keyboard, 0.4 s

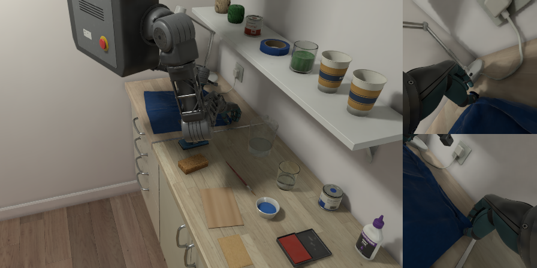R 194 937 1465, 24 96 12, 66 -26 71, 18, tips 15 30 124, 21 63 125, 4 64 125, -12 64 122. L 58 926 1797, -13 91 39, -22 36 -91, 21, tips 15 -29 124, 21 -65 125, 4 -65 125, -13 -66 121. Base. Camera 958, 3 57 82, 100 -6 0

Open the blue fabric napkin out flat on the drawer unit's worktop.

R> d1 r7 w1 k1 e2 j2 z8 thumb 0 -3 0 index 0 3 0 middle 0 4 0 ring 0 3 0 L> r6 w1 e4 z6 thumb 0 1 0
